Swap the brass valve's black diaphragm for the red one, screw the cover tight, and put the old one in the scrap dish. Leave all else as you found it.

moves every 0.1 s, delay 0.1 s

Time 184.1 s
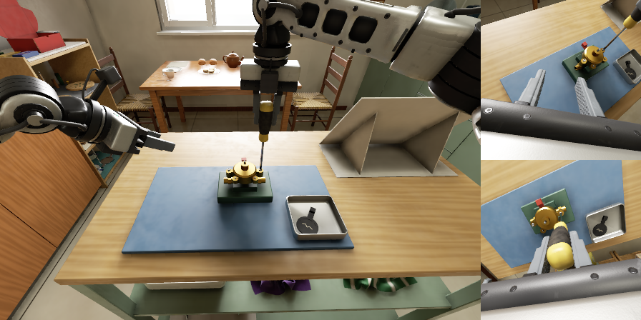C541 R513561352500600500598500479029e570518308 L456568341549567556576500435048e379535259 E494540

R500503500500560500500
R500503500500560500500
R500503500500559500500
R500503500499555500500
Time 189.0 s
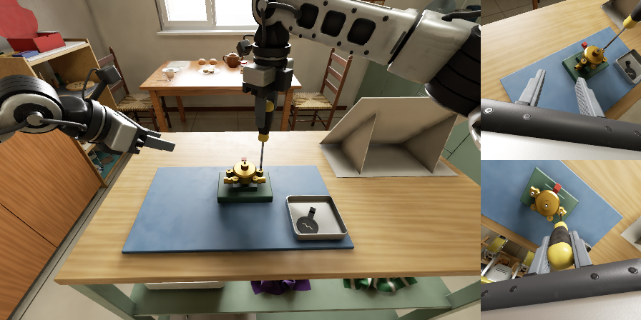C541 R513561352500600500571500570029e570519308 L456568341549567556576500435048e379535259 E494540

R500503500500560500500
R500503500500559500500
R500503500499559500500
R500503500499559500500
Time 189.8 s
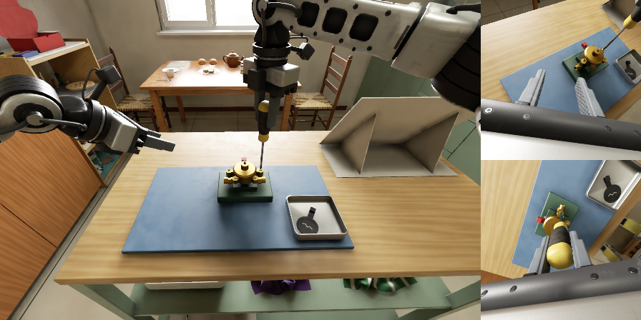C541 R513561352500600500556500417029e570517308 L456568341549567556576500435048e379535259 E494540

R500503500500535500500
hold
R500503501499503500500
hold
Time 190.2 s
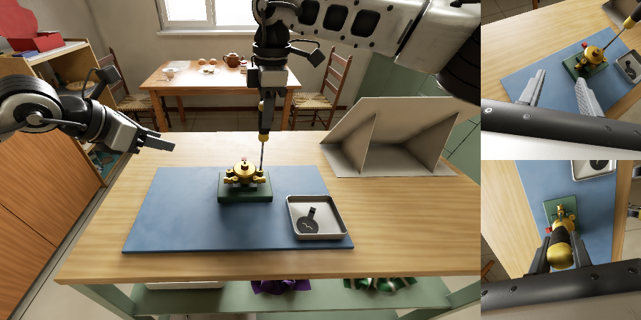C541 R513561352500600500507500400029e570515307 L456568341549567556576500435048e379535259 E494540

hold
R500499500
R500496500500496500500
R500496500500476500500
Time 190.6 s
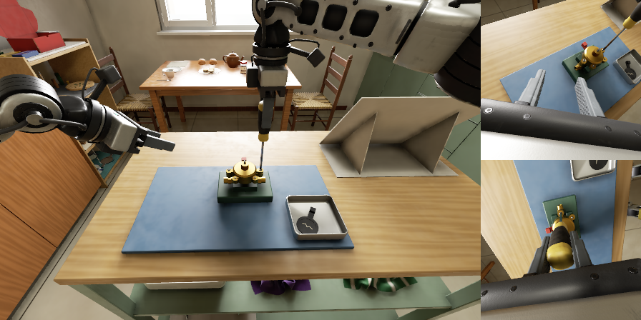C541 R513561352500600500506500400029e569515307 L456568341549567556576500435048e379535259 E494540

R500498499500454500500
R500500500500444500500
R500499501500442501500
R500499500500442500500
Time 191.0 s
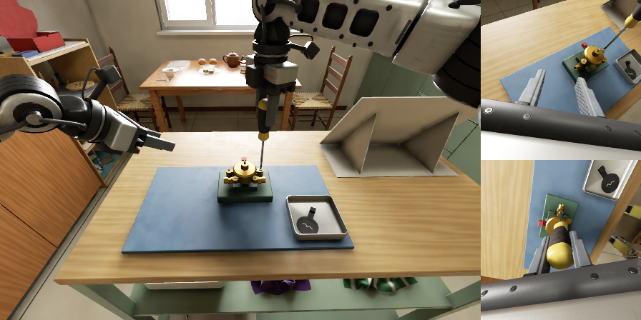C541 R513560352500600500559500419029e569516308 L456568341549567556576500435048e379535259 E494540

R500500500501442500500
R500500500500441500500
R500500500500441500500
R500500500500442500500
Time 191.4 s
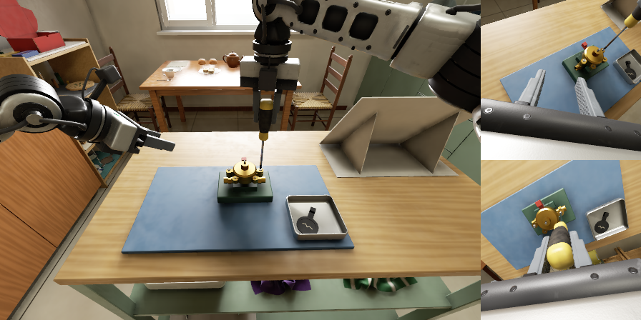C541 R513560352500600500600500494029e569518308 L456568341549567556576500435048e379535259 E494540

R500500500500442500500
R500500500500441500500
R500500500500441500500
R500500500500442500500
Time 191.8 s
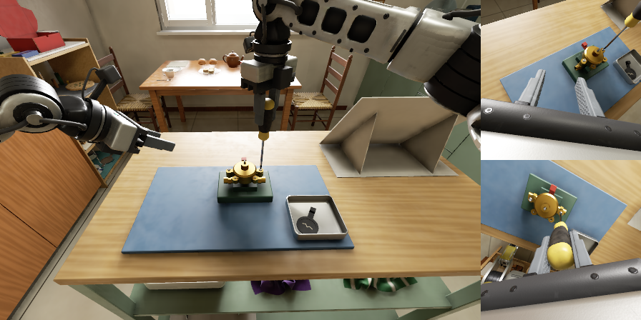C541 R513560352500600500568500573029e569519308 L456568341549567556576500435048e379535259 E494540

R500499500500442501500
R500499499500442500500
R500500499500442500500
R500500500500441500500
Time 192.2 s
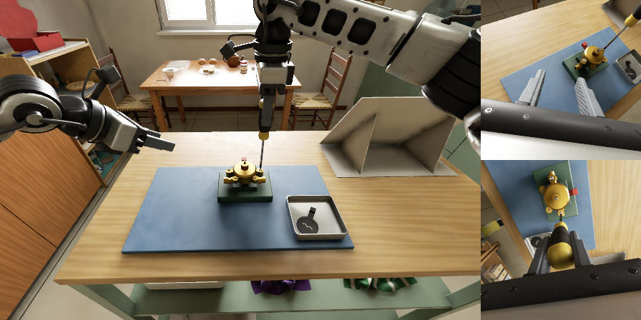C541 R513560352500600500477500597029e569521309 L456568341549567556576500435048e379535259 E494540

R500500500500441500500
R500500500500442500500
R500500500500442500500
R500500500500441500500
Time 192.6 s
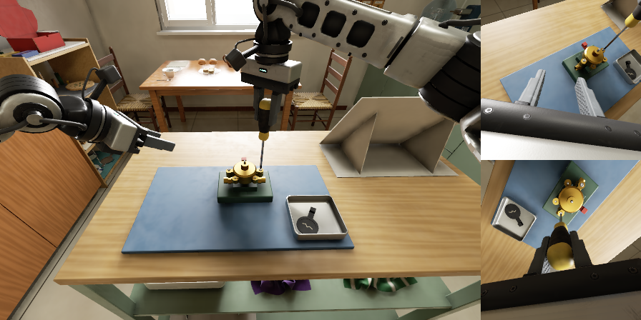C541 R513560352500600500416500554029e569522309 L456568341549567556576500435048e379535259 E494540

R500500500500445500500e501498499
R500504500500466500500
R500507500500488500500
R500506500
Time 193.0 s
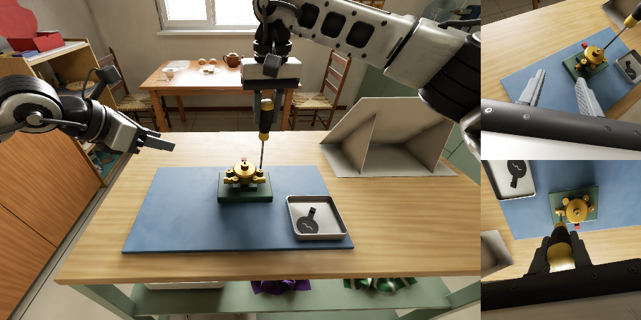C541 R513561352500600500401500483029e569522309 L456568341549567556576500435048e379535259 E494540

hold
hold
R500505500500524500500
R500504500500547500500
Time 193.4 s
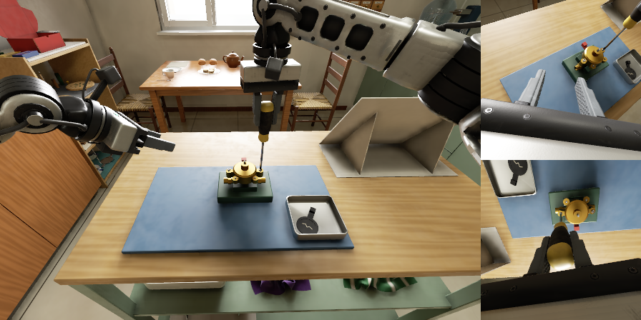C541 R513561352500600500402500482029e569522309 L456568341549567556576500435048e379535259 E494540

R500504500499556500500
R500504501499556500500
R500504500499556500500
R500504500500557500500
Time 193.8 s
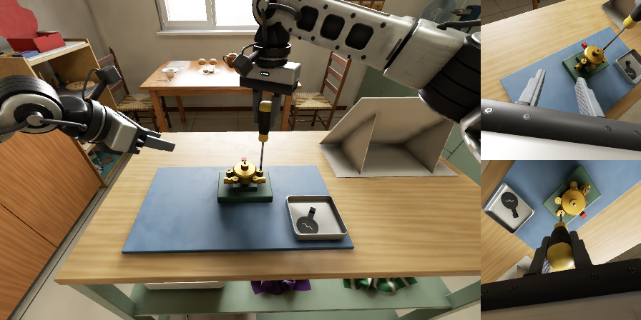C541 R513561352500600500416500554029e569522309 L456568341549567556576500435048e379535259 E494540

R500504500500557500500
R500504500499557500500
R500504500499557500500
R500504500500557500500
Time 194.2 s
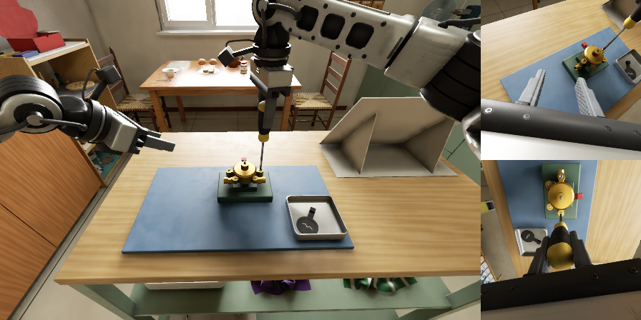C541 R513561352500600500494500600029e569521309 L456568341549567556576500435048e379535259 E494540

R500504500500557500500
R500504500499557500500
R500504500499557500500
R500504500500557500500e501496499
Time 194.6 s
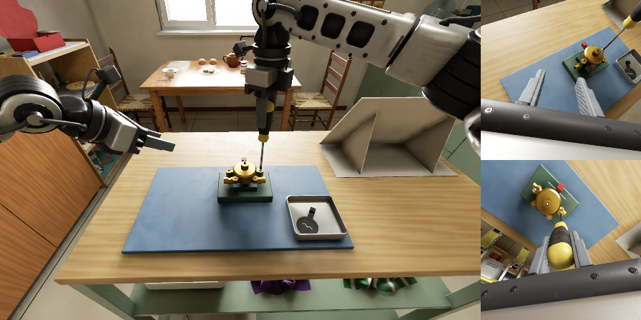C541 R513561352500600500563500578029e569521309 L456568341549567556576500435048e379535259 E494540

R500504500500557500500
R500504500499556500500
R500504501499553500500
R500504500500550500500
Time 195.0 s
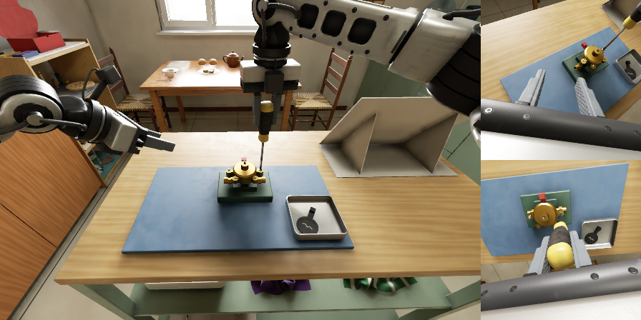C541 R513561352500600500600500497029e569519308 L456568341549567556576500435048e379535259 E494540

R500504500500546500500
R501504500500541501500
R501504501499535501500
R500504501499531500500
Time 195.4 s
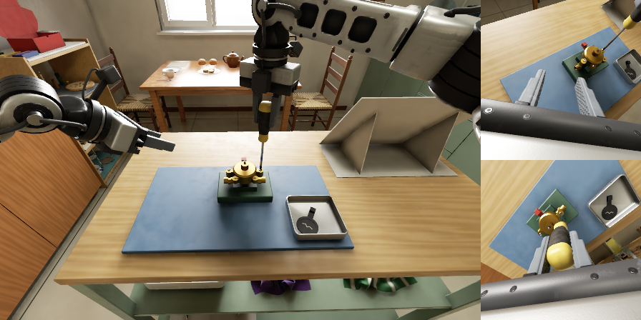C541 R514561352500600501580500440029e570518308 L456568341549567556576500435048e379535259 E494540

R500504500500526500500
R500504500500520500500
R500504501499513500500
hold
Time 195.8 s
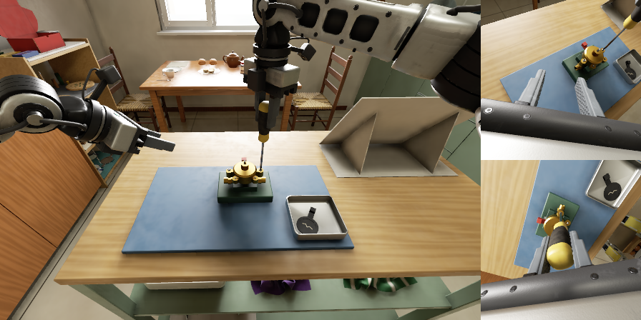C541 R513561352500600500559500419029e569518308 L456568341549567556576500435048e379535259 E494540

hold
hold
R501505500500513501500
R501505500500522500500
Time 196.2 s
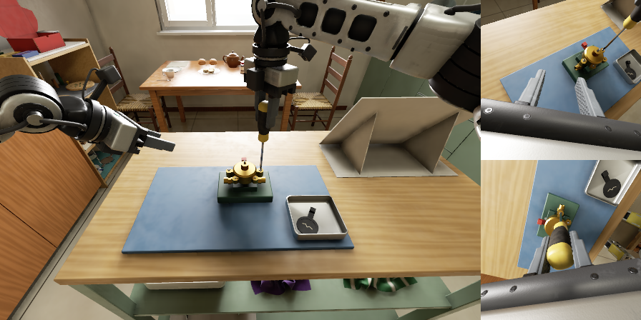C541 R513561352500600500556500417029e570517308 L456568341549567556576500435048e379535259 E494540

R500505500500527500500
R500505501499529500500
R500505501499526500500
R501505500499521500500
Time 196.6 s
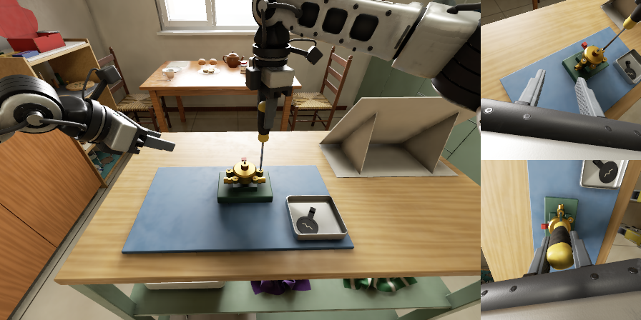C541 R513561352500600500529500404029e570517308 L456568341549567556576500435048e379535259 E494540

R501505500500514500500
hold
hold
R500503501499499500500
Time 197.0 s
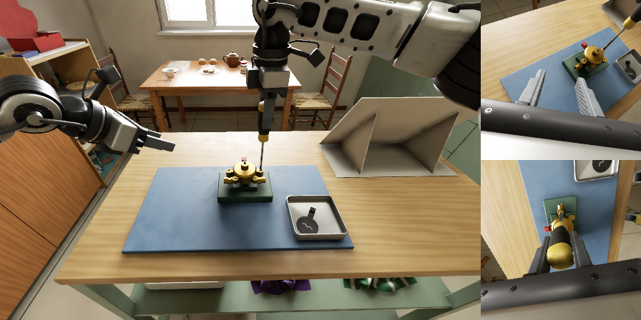C541 R513561352500600501513501401029e570517308 L456568341549567556576500435048e379535259 E494540

R500500501499494500500
R500497500500494500500
R501494500500494500500
R501490500500477500500
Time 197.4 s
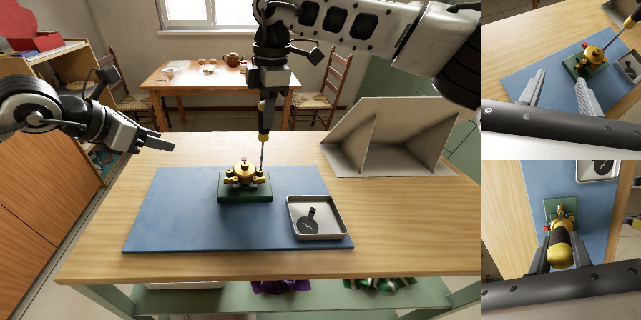C541 R513560351500600500520500402029e570516308 L456568341549567556576500435048e379535259 E494540

R500488500500457500500
R499487500500448500500
R499488500500446500500
R498488500501446500500
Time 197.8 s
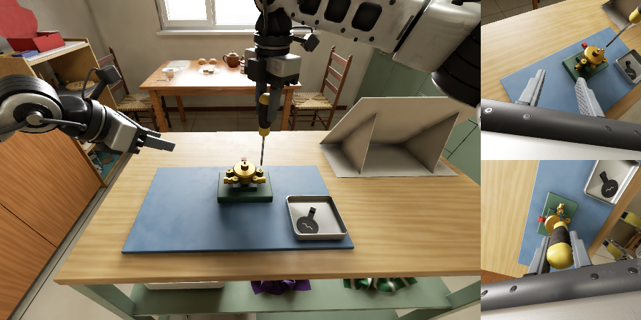C541 R513556352500600500567500425029e569516308 L456568341549567556576500435048e379535259 E494540

R496488500501446500500
R492489500500446500500
R489490500500446500500
R488492500500446500500
